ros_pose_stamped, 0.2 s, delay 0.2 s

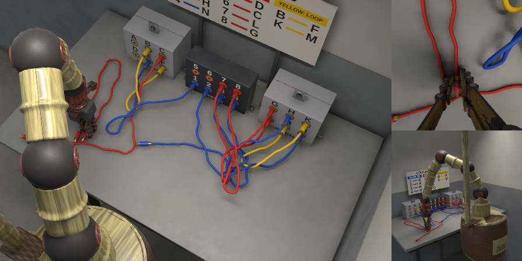R 420 321 20, 0 0 -100, 12 -99 0, 15. Base. Camera -112 -385 1450, 44 23 -87, 50 -86 2
pose: {position: {x: 0.4196, y: 0.3213, z: 0.0196}, orientation: {x: -0.998, y: -0.060, z: 0.000, w: 0.000}}
gripper: {position: 0.0152}
base: {forward: 0.0000, left: 0.0000, turn_left: 0.000}

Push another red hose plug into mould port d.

pose: {position: {x: 0.4203, y: 0.3215, z: 0.0344}, orientation: {x: -0.999, y: -0.054, z: 0.003, w: 0.000}}
gripper: {position: 0.0001}
base: {forward: 0.0000, left: -0.0001, turn_left: 0.000}
